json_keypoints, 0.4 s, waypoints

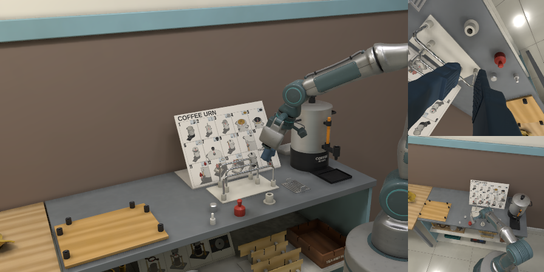R 375 257 1015, 32 24 -92, -63 77 -1, 24. Base. Camera -736 950 1550, 87 -37 -33, -40 -92 -4
{"arm": {"points": [337.4, 227.9, 1125.1, 389.2, 239.7, 1015.2, 361.2, 274.0, 1014.6]}, "base": [0.0, 0.0, 0.000]}

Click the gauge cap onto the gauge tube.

{"arm": {"points": [378.9, 351.0, 1044.8, 420.4, 361.3, 930.5, 388.3, 391.9, 930.2]}}
